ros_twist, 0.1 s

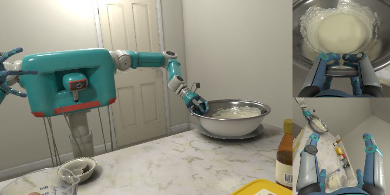R 412 -179 353, 48 87 -7, 88 -47 10, 126, tips 0 -73 123, 72 0 123, 0 72 123, -72 0 123. L 403 539 63, 75 22 -62, 62 -56 55, 12, tips 0 13 119, 12 0 119, 0 -12 119, -12 0 119. Camera 1242 -89 393, -90 37 -22, 39 91 -10

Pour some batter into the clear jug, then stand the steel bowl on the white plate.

right_twist: {linear: {x: 0.000, y: 0.000, z: 0.000}, angular: {x: 0.00, y: 0.00, z: 0.00}}
right_gripper: {position: 0.126}
right_thumb: {thumb_x: 0.000, thumb_y: 0.000, thumb_z: 0.000}
right_index: {index_x: 0.000, index_y: 0.000, index_z: 0.000}
right_middle: {middle_x: 0.000, middle_y: 0.000, middle_z: 0.000}
right_ring: {ring_x: 0.000, ring_y: 0.000, ring_z: 0.000}
left_twist: {linear: {x: 0.000, y: 0.000, z: 0.000}, angular: {x: 0.00, y: 0.00, z: 0.00}}
left_gripper: {position: 0.024}
left_thumb: {thumb_x: 0.000, thumb_y: 0.047, thumb_z: 0.019}
left_index: {index_x: 0.058, index_y: 0.000, index_z: 0.019}
left_middle: {middle_x: 0.000, middle_y: -0.047, middle_z: 0.019}
left_ring: {ring_x: -0.047, ring_y: 0.000, ring_z: 0.019}
